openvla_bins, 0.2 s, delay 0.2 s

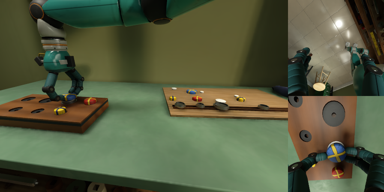R -255 4 398, 0 93 36, 15 -36 92, 39, tips 0 -28 130, 12 28 131, -12 28 131. L -436 -21 -259, 0 94 35, 68 -25 68, 126, tips 0 75 145, 12 -74 147, -12 -74 147. Base. Head -40 21. Camera 199, 0 -93 -36

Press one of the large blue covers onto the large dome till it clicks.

128 133 130 128 128 128 50 128 128 128 128 128 128 128 128 128 128 128 128 128 128 128 255 128 128 128 128 128 128 128 128 128 128 128 128 128 128
